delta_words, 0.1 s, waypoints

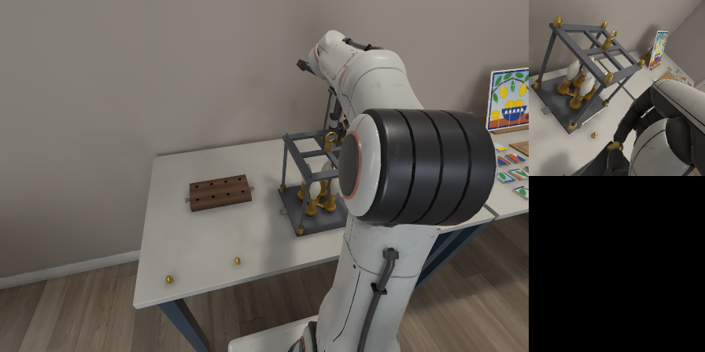R 258 417 680, 3 100 5, 82 -5 56, 2, tips 24 49 153, 26 81 156, 9 64 89, -14 61 80, -31 59 72. Base. Head -14 43. Camera 1497, 0 68 73, 100 0 0

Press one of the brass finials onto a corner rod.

R down 17 near 2 tipaway 0 close 1t504526488i505475486m500500500r500500500l501500501 B500500500 E501500
